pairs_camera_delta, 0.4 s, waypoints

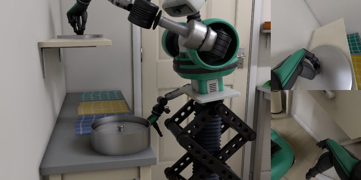R 94 277 1615, 17 95 26, -93 25 -27, 96, tips 15 -12 123, 21 106 124, 4 106 125, -13 107 122, -28 104 102. L -259 -276 1322, 1 98 20, 69 13 -71, 9, tips 15 -34 124, 24 -57 125, 7 -58 125, -10 -42 56, -22 -41 51. Base. Camera 1211, -2 -98 -21

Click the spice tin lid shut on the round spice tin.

R: position x=+0 y=+0 z=+0 thumb thumb_x=+0 thumb_y=+0 thumb_z=+0 | L: position x=+3 y=-14 z=-6 rotation rx=-0.1 ry=+0.0 rz=+0.0 grip=-9 thumb thumb_x=+3 thumb_y=-24 thumb_z=-9 index index_x=-3 index_y=+11 index_z=-4 middle middle_x=-1 middle_y=+10 middle_z=-5 ring ring_x=+0 ring_y=+0 ring_z=+1 little little_x=+0 little_y=+0 little_z=+0 | base forward=+0 left=+0 turn_left=+0.0
